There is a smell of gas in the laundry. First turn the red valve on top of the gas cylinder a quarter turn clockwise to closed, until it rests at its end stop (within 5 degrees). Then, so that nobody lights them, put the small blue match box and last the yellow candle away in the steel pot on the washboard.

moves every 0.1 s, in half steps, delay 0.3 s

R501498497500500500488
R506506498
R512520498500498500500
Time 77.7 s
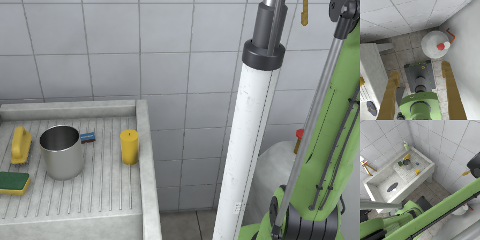C538 R595620529501600500599500512096e584551383

R525544497500496500500
R537568497500494500500
R548590497500492500500
R556606497500488500500
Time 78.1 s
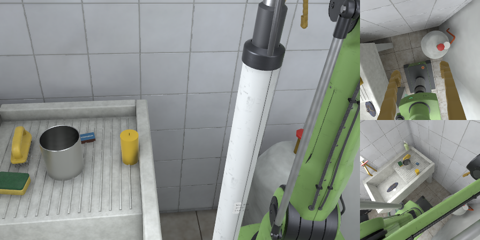C538 R598625529500600500599500514084e584551384

R561614497500486500500
R561616499502484499500
R561614499501482497500
R561612497499482498500
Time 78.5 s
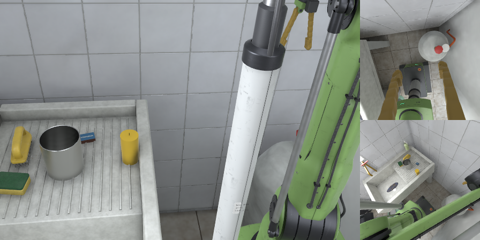C538 R609647529500600500598500522084e586551389

R561614499499482498500
R563616498500484500500
R561614497500484500500
R561614497499484498500
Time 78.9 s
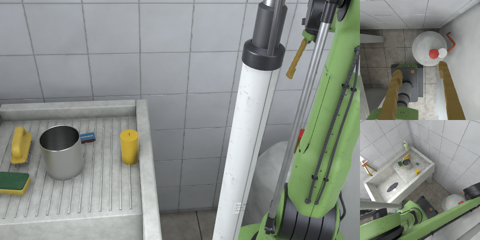C538 R622673529500600500594500535084e589552400

R555616499499486498500
R547622500499488498500
R533614498499492498500
R520602497
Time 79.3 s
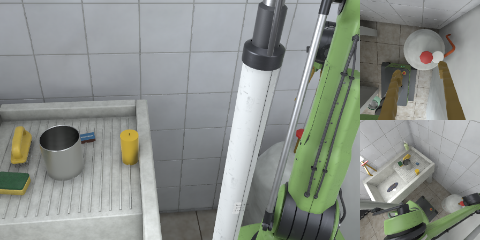C538 R635699529499600500589501545084e597557417

R512578498500498500500
R506554498
R501528497
R501510497
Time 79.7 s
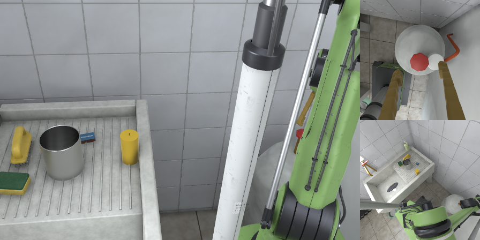C538 R640721529500600500587500549084e604564432

hold
hold
R500496500
hold
